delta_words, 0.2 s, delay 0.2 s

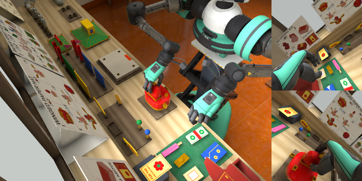R 40 915 729, -2 100 -1, -80 -2 -59, 35, tips 15 20 124, 24 71 126, 6 71 126, -10 43 56, -22 41 51. L 193 792 482, -4 100 -4, 81 6 58, 21, tips 15 -29 124, 24 -65 125, 6 -65 125, -10 -40 66, -21 -39 60. Base. Camera 1057, -4 79 62, 100 5 0

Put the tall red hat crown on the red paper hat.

R up 13 tipaway 0 open 7t500497500i500504500m500504500r500500500l500500500 L open 1t500500500i500500500m500500500r500500500l500500500 B500500500
